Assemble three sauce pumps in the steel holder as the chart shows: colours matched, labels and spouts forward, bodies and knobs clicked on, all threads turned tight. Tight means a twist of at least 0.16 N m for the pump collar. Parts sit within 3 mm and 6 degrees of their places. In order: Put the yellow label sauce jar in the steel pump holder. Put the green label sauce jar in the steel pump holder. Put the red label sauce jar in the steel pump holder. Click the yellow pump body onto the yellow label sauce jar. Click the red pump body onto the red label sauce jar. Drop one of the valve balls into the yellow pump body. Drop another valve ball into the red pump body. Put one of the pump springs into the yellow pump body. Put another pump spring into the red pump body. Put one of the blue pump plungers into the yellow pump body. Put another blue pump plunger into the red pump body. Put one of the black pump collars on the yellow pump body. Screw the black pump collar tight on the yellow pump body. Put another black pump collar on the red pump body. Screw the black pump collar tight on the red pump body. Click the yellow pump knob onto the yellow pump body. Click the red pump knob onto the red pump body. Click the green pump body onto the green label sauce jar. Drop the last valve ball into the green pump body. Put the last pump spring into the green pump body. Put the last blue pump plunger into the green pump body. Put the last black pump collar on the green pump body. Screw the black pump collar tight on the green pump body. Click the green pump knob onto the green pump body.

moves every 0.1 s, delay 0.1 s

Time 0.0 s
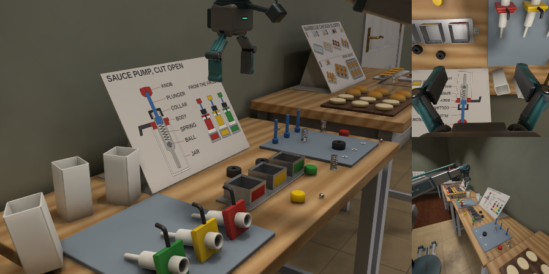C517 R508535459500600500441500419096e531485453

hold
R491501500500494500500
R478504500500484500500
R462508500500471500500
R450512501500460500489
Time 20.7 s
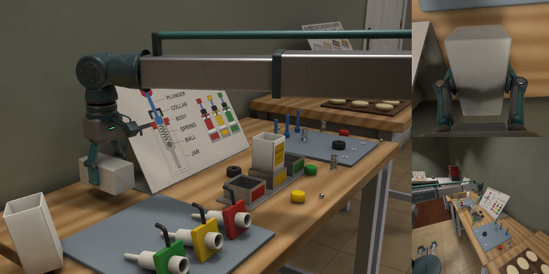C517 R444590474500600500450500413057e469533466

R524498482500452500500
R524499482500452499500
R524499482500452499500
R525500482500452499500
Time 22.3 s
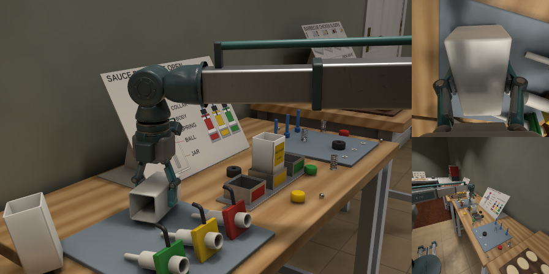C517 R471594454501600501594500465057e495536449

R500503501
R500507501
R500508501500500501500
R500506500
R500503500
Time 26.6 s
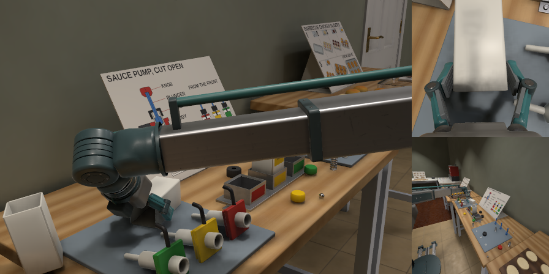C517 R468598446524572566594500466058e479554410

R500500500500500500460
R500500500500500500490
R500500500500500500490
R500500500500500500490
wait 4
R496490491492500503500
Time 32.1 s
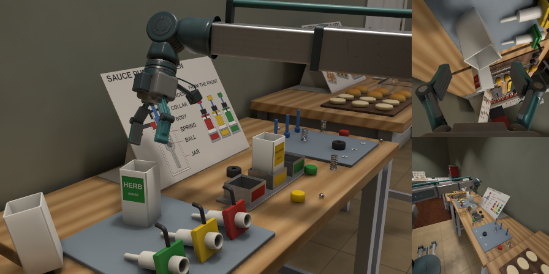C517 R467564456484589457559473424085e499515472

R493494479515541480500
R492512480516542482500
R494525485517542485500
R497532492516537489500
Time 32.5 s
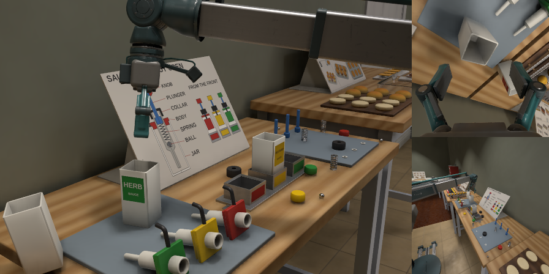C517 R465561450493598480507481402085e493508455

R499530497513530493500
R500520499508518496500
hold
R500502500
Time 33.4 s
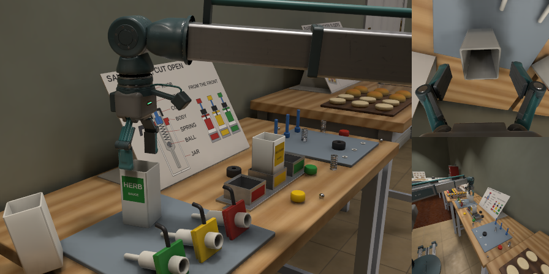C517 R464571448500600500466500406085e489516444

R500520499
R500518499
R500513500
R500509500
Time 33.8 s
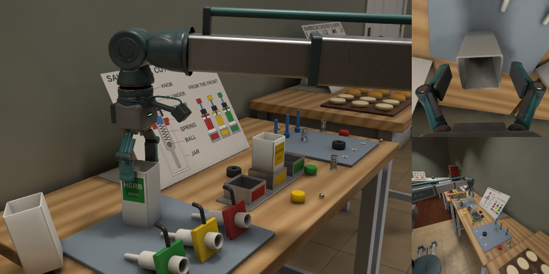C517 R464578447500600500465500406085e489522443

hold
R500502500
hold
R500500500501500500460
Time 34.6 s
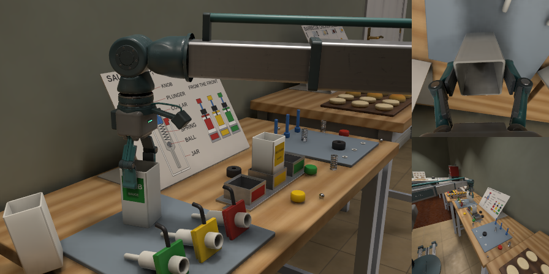C517 R464580448500600500465500406057e489523443

R500500500500500500490
R500500500500500500490
R500500500500500500490
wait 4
R501491504500498500500
R504482512500495500500
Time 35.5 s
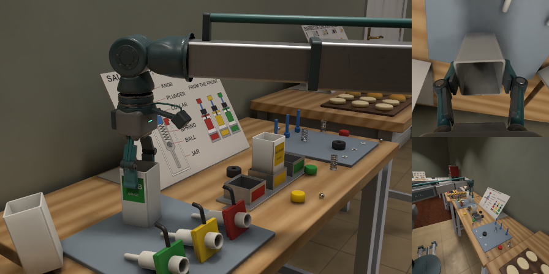C517 R464580448500600500465500406057e489523443

R511477530500488500500
R517478548500481500500
R522482562500475500500
R526485567500471500500
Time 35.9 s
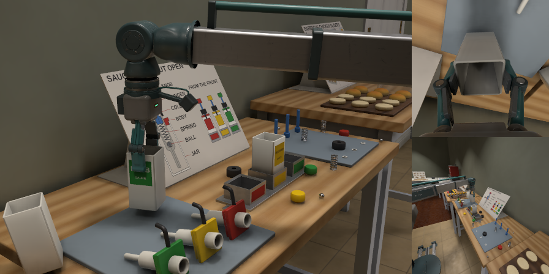C517 R468572459500600500481500402057e494516456

R528487568500469500500
R530487567500468500500
R533488566500467500500
R536489565500466500500
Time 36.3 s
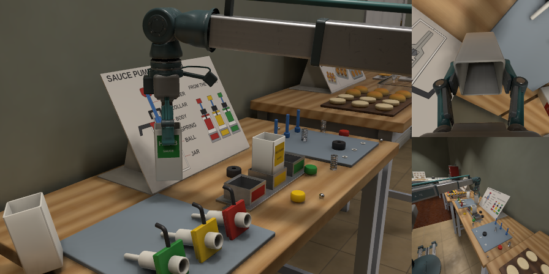C517 R478567484499600499520500402057e503512478

R541490563501466500500
R544490560501467500500
R550490555501469500500
R555491549500471500500
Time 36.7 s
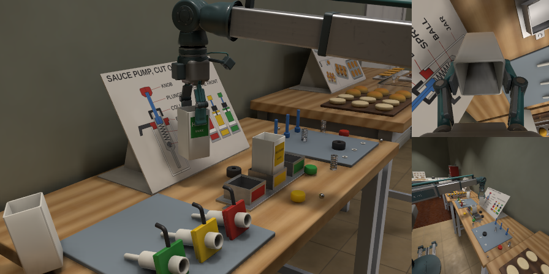C517 R492564506499600499558500418057e517509497

R562492539500475500500
R568494529500481500500
R572496517501489500500
R574500506
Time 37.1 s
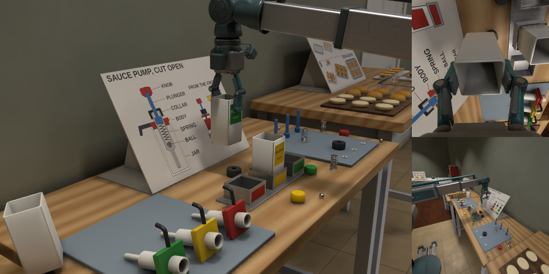C517 R515561520499600499579500438057e539507507

R573506495
R569512487
R553519486500500499500
R536523489
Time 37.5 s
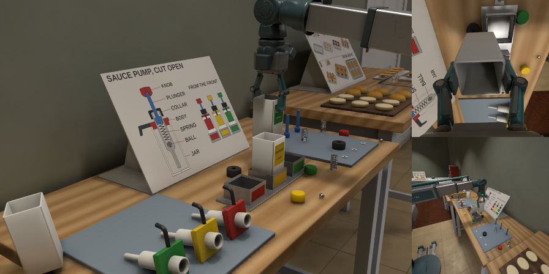C517 R540564519499600500580501440057e562511502

R517519494
hold
R501502500
hold
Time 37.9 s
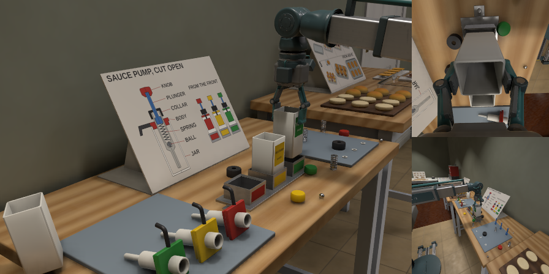C517 R547569517500600500580500440057e566515501

hold
R500502500
R500506500
R500514500
R500520500
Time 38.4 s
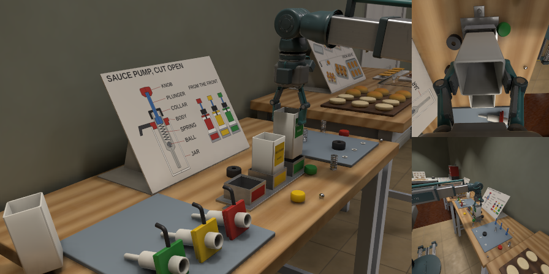C517 R547571517500600500580500440057e566517501

R500523500
R500520500
R500516500
R500510500
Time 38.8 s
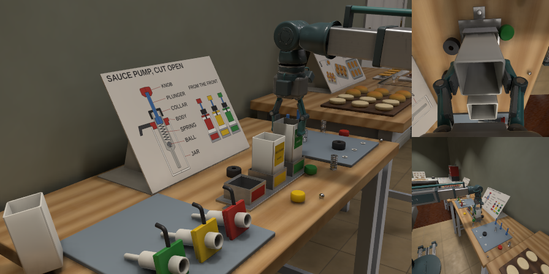C517 R547579517500600499580500440057e566523501

R500505500
hold
hold
hold
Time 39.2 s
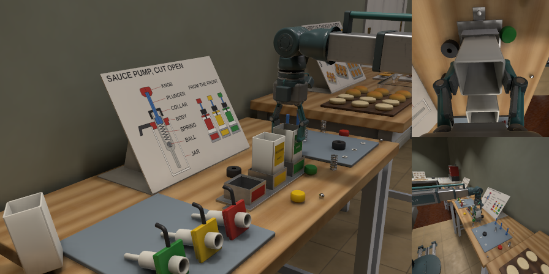C517 R547581517500600500580500440057e566524501

R500500500500500500518
hold
hold
hold
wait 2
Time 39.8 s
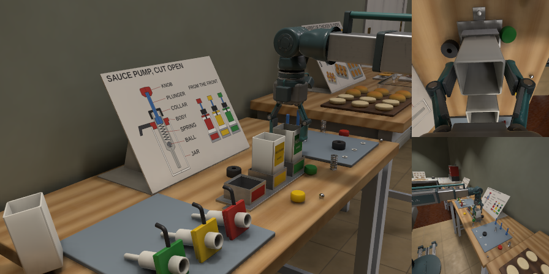C517 R547581517500600500580500440075e566524501

hold
hold
R500484500
R499468499
R495456495500501500500
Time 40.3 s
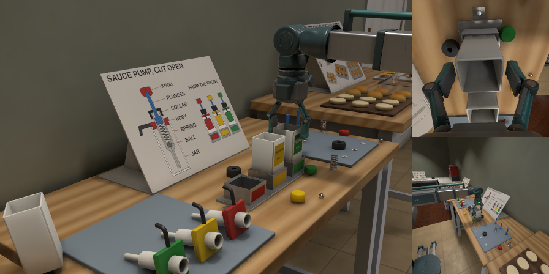C517 R547576517500600500580500440075e566520501

R487457489500502499500
R471464476500504499500
R456473463501506498510
R445483453501507498500
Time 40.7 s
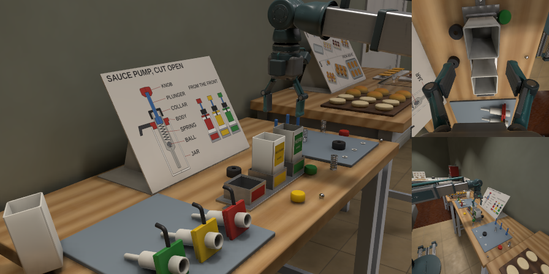C517 R538562509501600500577500436075e558509495

R441489450501507498500
R440494450501508498500
R440497450501509498500
R440500449501509498500
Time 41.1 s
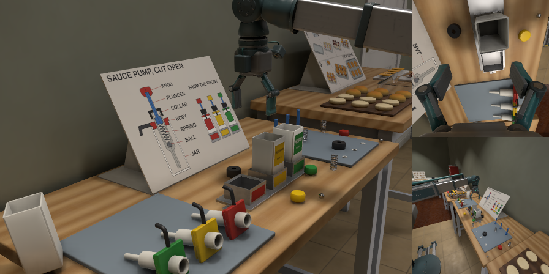C517 R517559491504600502570499429085e537506479

R440501449500509498500
R441502449501509498500
R441502450501509498500
R440504450501509498500
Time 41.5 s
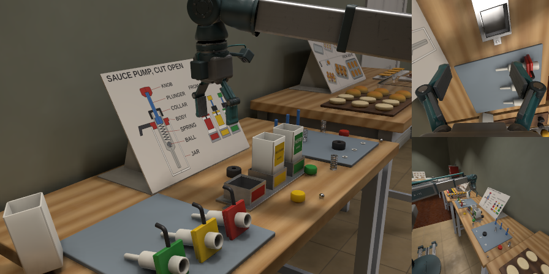C517 R499560475507600503563498422085e521506467

R440504450501509498500
R440506449501509498500
R441506449501509498500
R441507449502509498500
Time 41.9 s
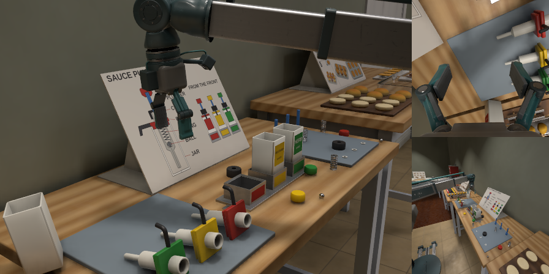C517 R475561454510599504552498415085e493508447

R441507450502509498500
R440508450502509498500
R440509450501508498500
R440510450501508498500
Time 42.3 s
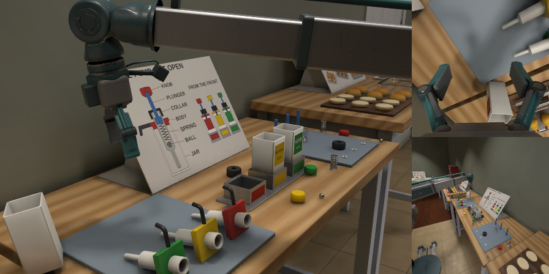C517 R453564436514599505543499410085e470510431

R441511450502508499500
R441512450502508499500
R444513452502507499500
R452515459501506499500
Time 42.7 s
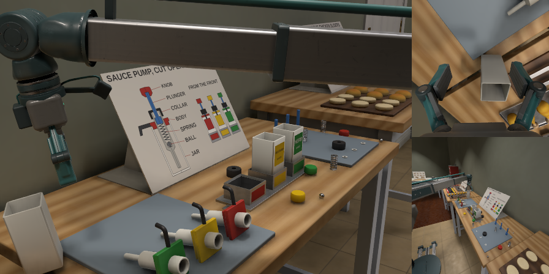C517 R433568418517598506534500406085e448514414

R464516469501504499500
R480512482
hold
hold
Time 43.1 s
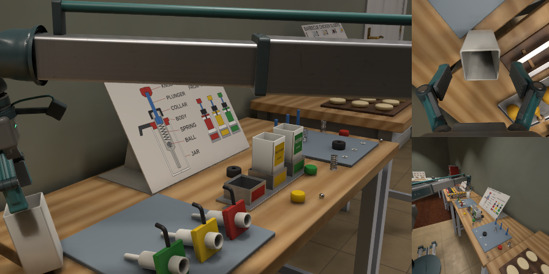C517 R423573409518598507530501405085e438518406

hold
hold
R501508501499500500500
R502515502
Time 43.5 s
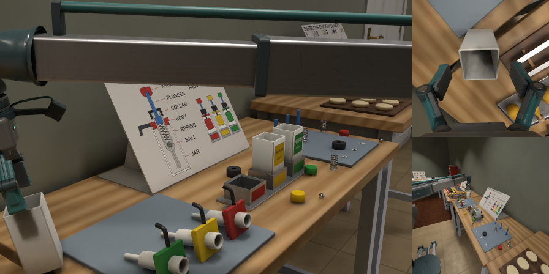C517 R423573409518598507530501405085e438518406

R503520502
R503518501
R503514501
R502509501
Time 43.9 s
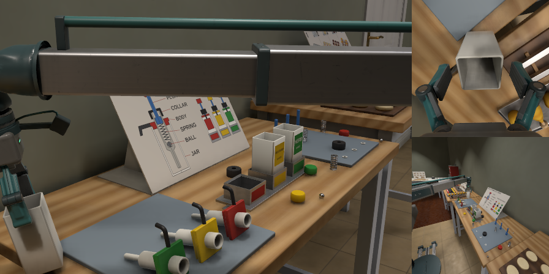C517 R424580410518598506530500405085e439524407

R500505501
R500502500
R500500500499500500460
R500500500499500500460
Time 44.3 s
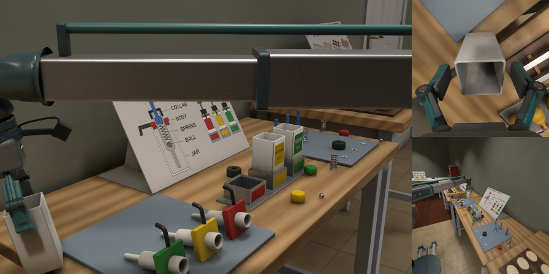C517 R425581410518598506530500405085e439526407

R500500500500500500460
R500500500500500500460
R500500500500500500460
R500500500500500500460
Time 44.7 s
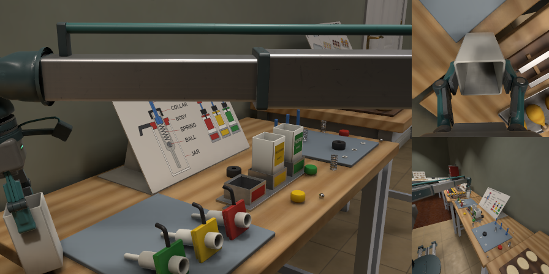C517 R425581410518598505530500405057e439526408

R500500500500500500490
R500500500500500500490
R500500500500500500490
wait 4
R502489503501503500500
R506479508501508501500
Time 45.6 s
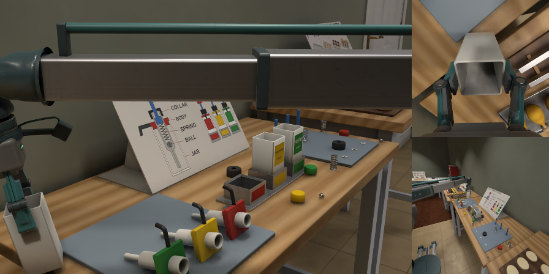C517 R425581410518598505529500404057e439525408

R520473521503518502500
R535475534504528504500
R548479544505537504500
R555482548506542505500
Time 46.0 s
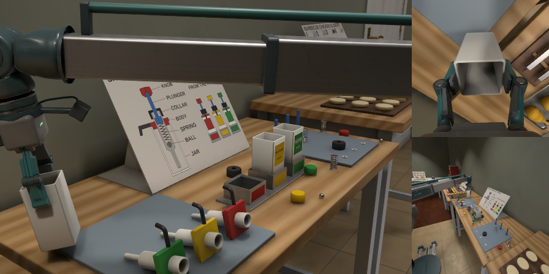C517 R435572421515599505499505400057e451517417

R559485548506546505500
R560488547506548505500
R560489546505550505500
R560490545505551505500
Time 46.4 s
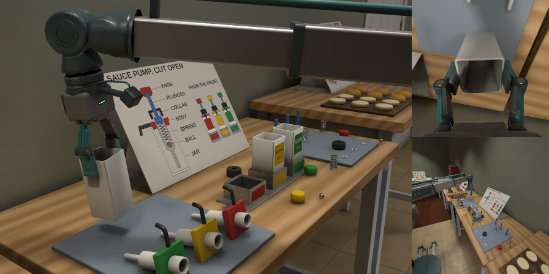C517 R453567436512599504450509414057e468513430

R561492543504551505500
R563494542504551505500
R564495541503551504500
R565496540502551504500
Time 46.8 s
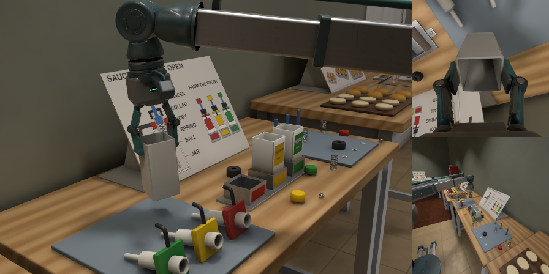C517 R478564454507600502405507468057e499510447

R566497539502550504500
R567499538502548504500
R567502537501546503500
R564507536500542503500
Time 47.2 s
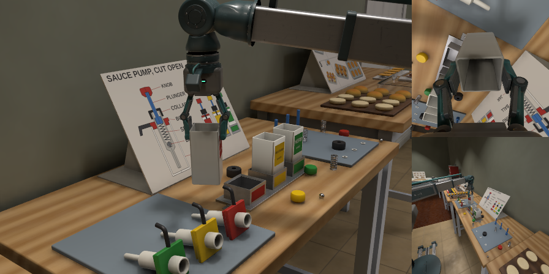C517 R502564468502600501404502528057e524510460

R552513529500534502500
R537516520500524502500
R520513510500514501500
R508506504
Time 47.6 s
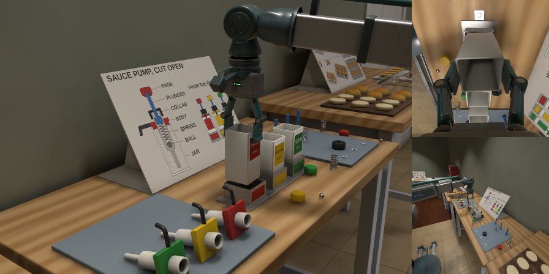C517 R517569476500600500419500559057e540514467

hold
hold
hold
R499495500
R499491500500499500500
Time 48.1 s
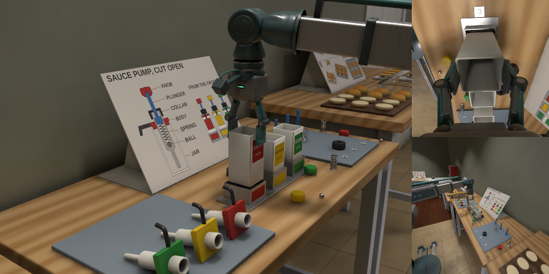C517 R517569477500600500420500560057e540514467

R499492500
hold
hold
hold
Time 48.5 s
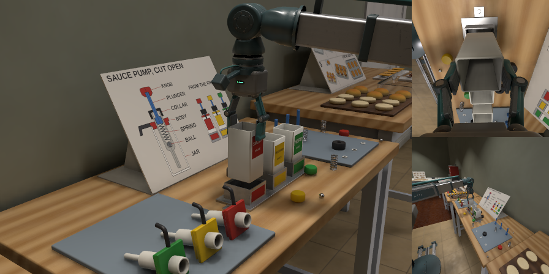C517 R517567477500600500420500559057e540513467

R500503500
R500507500499500500500
R499514500
R499520500
R500523500
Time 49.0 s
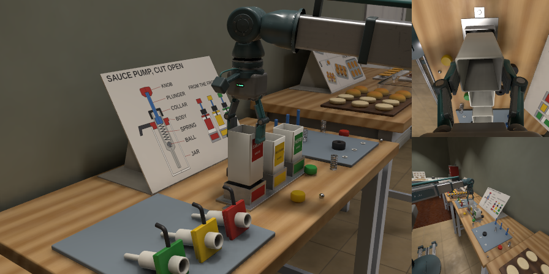C517 R517570477500600499420500559057e540516467

R500521500
R500515500
R500510500
R500506500
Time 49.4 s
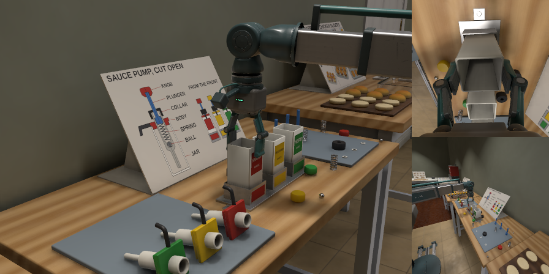C517 R517577477500600499420500559057e540522467

hold
hold
hold
R500499500500500500518
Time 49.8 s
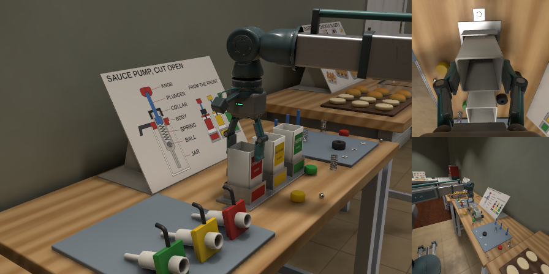C517 R517578477500600499420500559057e540522467

hold
hold
hold
hold
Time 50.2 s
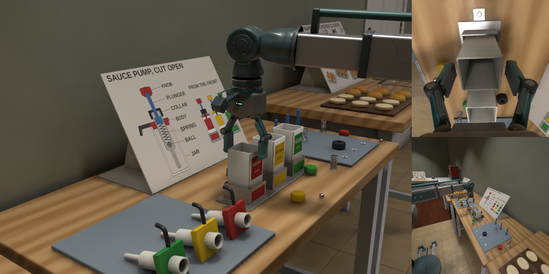C517 R517578477500600499420500559075e540522467

hold
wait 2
R500485500500499500500
R500470498501494501500
R499466491503480503500
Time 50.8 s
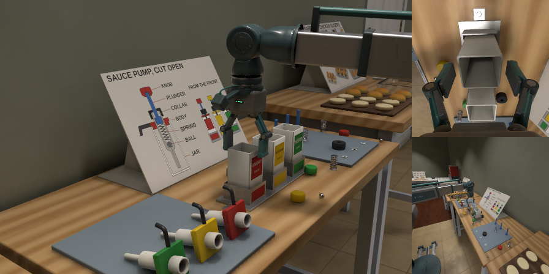C517 R517573476499600500418500558075e540518467

R498474482505464505475
R497485474508454505500
R497493470509450505500
R497499469511449504500
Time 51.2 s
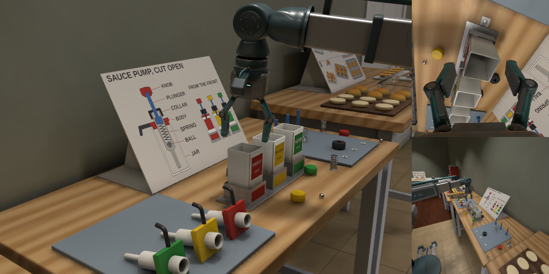C517 R516566470493600505402492519069e543513460

R497502470512449503500
R496504471513450503500
R496505472514450502500
R496505473515450501500
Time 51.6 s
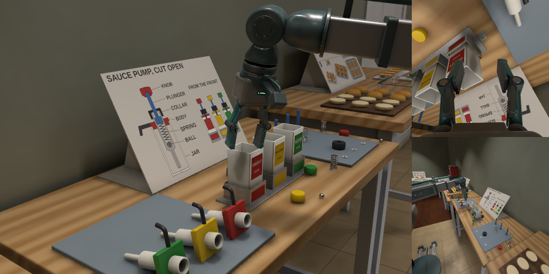C517 R515567458482598513414491449050e549515444

R497505474517450499500
R497506474518451498500
R497507474519452498500
R497507475520452497500
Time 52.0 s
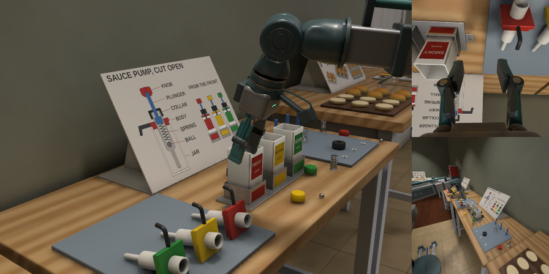C517 R514569448473594521460508409050e554518432

R497507475521453496500
R496507475522453495500
R496508475523454494500
R497508476524455493500
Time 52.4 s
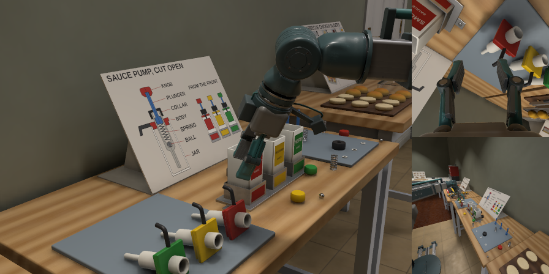C517 R513572441465590526510531406050e557521424

R497508475525455493500
R497508475527456492500
R496509475528457491500
R496510475529458490500
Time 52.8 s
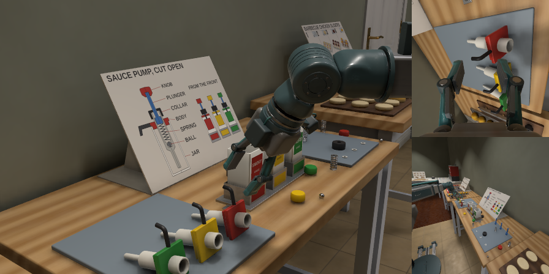C517 R512575431455583534563556446050e562528412

R496510475529459489500
R497511475531460488500
R496511475532461488500
R496512474533462487500
